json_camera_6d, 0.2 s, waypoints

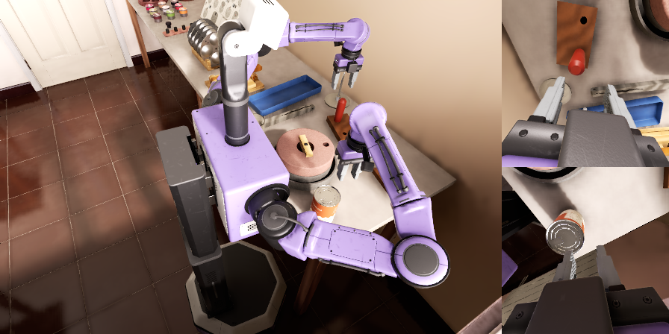R 284 21 875, 1 66 75, 99 -12 10, 33. L 363 -327 1180, 1 66 76, -99 12 -10, 59. Base. Camera 886, 0 -66 -75
{"right": {"position": [0.284, 0.021, 0.875], "rotation": [-0.159, -0.739, 0.655, 0.987, -0.123, 0.100], "gripper": 0.033}, "left": {"position": [0.363, -0.327, 1.180], "rotation": [0.157, 0.745, -0.648, -0.988, 0.124, -0.097], "gripper": 0.059}, "base": [0.000, 0.000, 0.000]}

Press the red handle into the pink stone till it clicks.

{"right": {"position": [0.284, 0.021, 0.875], "rotation": [-0.159, -0.739, 0.655, 0.987, -0.123, 0.101], "gripper": 0.033}, "left": {"position": [0.369, -0.321, 1.188], "rotation": [0.157, 0.743, -0.650, -0.988, 0.122, -0.099], "gripper": 0.059}, "base": [0.000, 0.000, 0.000]}
